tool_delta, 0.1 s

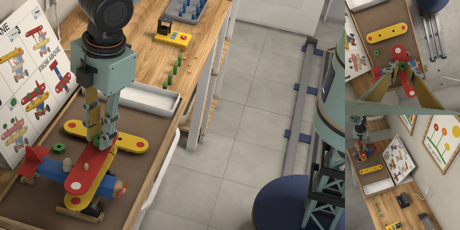R -65 883 999, 0 100 0, 75 0 -66, 28. Camera 1076, 7 63 78, 99 -12 0

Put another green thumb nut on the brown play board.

R500500500500500471489
